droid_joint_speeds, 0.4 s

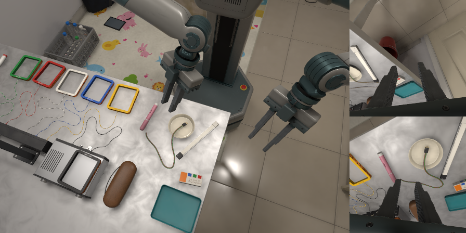R joints 116 9 -112 108 -90 79 -56, 592 -14 140, 36 -19 -91, 48 88 0, 30. L joints 104 65 -101 125 -102 64 -141, 596 292 129, 45 -21 -87, 42 91 0, 44. Torso joints 679. Camera 889 182 788, -37 -22 -90, -41 91 -6

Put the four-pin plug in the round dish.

[0.02, 0.01, -0.01, 0.01, 0.01, -0.01, -0.01, 0.77, 0.00, 0.00, 0.00, 0.00, 0.00, 0.00, 0.00, 0.66, 0.000]
